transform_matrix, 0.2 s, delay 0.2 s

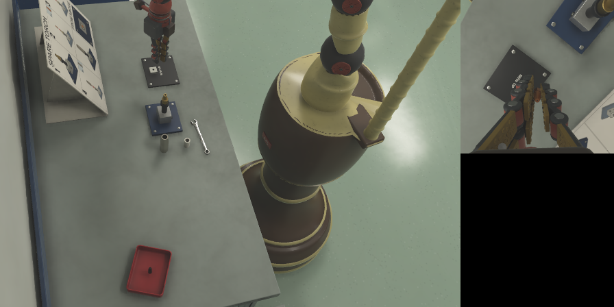R 482 -314 141, 0 0 -100, 87 50 0, 9. Base. Camera 932 759 1432, -33 -43 -84, -90 42 14
matrix: -0.498 0.867 -0.002 0.482 0.867 0.498 -0.001 -0.314 0.000 -0.003 -1.000 0.141; gripper: 0.009
base: 0.000 0.000 0.000

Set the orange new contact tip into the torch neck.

matrix: -0.702 0.712 -0.009 0.496 0.712 0.702 0.002 -0.235 0.008 -0.005 -1.000 0.209; gripper: 0.000
